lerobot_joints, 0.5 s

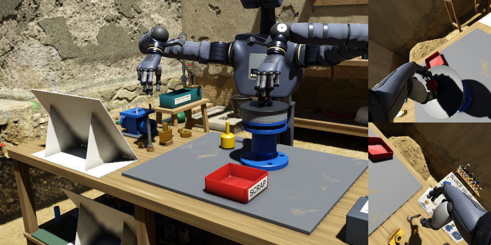R joints 112 66 -95 111 -101 72 -137, 540 -289 249, 0 0 -100, 100 9 0, 56, tips 15 11 124, 24 82 125, 6 82 125, -10 40 66, -21 39 60. L joints 112 45 -94 116 75 -80 70, 520 139 249, -1 0 -100, -100 6 1, 29, tips 15 -25 124, 24 -69 126, 6 -69 125, -10 -40 66, -22 -39 60. Torso joints 678. Camera 1776 532 536, -84 -47 -27, -48 88 -5
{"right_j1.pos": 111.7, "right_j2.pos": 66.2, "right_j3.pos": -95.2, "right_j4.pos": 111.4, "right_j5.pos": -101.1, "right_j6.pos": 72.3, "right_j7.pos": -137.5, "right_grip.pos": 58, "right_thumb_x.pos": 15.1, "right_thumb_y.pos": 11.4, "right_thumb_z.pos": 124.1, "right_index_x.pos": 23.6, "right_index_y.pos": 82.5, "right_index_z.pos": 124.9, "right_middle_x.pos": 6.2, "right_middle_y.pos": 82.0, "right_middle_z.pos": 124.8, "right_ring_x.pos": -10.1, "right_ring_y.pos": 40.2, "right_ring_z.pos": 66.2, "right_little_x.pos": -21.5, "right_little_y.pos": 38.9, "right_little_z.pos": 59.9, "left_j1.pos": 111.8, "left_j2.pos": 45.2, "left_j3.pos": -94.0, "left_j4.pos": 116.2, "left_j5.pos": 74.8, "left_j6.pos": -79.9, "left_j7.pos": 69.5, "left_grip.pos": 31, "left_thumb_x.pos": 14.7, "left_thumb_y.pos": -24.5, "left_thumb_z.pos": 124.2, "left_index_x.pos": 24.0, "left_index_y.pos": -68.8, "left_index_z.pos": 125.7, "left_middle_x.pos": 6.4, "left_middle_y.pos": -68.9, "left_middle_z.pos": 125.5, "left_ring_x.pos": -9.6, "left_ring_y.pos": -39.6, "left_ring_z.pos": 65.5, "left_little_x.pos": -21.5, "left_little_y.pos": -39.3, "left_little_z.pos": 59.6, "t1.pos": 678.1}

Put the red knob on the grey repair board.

{"right_j1.pos": 111.7, "right_j2.pos": 66.4, "right_j3.pos": -95.2, "right_j4.pos": 111.7, "right_j5.pos": -101.2, "right_j6.pos": 72.2, "right_j7.pos": -137.3, "right_grip.pos": 59, "right_thumb_x.pos": 15.3, "right_thumb_y.pos": 11.0, "right_thumb_z.pos": 124.1, "right_index_x.pos": 23.6, "right_index_y.pos": 82.7, "right_index_z.pos": 124.9, "right_middle_x.pos": 6.2, "right_middle_y.pos": 82.2, "right_middle_z.pos": 124.9, "right_ring_x.pos": -10.1, "right_ring_y.pos": 40.3, "right_ring_z.pos": 66.3, "right_little_x.pos": -21.2, "right_little_y.pos": 38.9, "right_little_z.pos": 60.0, "left_j1.pos": 122.0, "left_j2.pos": 24.1, "left_j3.pos": -108.5, "left_j4.pos": 102.4, "left_j5.pos": 89.0, "left_j6.pos": -104.0, "left_j7.pos": 127.9, "left_grip.pos": 11, "left_thumb_x.pos": 16.9, "left_thumb_y.pos": -39.7, "left_thumb_z.pos": 120.5, "left_index_x.pos": 22.9, "left_index_y.pos": -59.5, "left_index_z.pos": 123.7, "left_middle_x.pos": 5.9, "left_middle_y.pos": -60.3, "left_middle_z.pos": 122.6, "left_ring_x.pos": -9.6, "left_ring_y.pos": -39.6, "left_ring_z.pos": 62.5, "left_little_x.pos": -20.5, "left_little_y.pos": -39.3, "left_little_z.pos": 56.6, "t1.pos": 679.1}
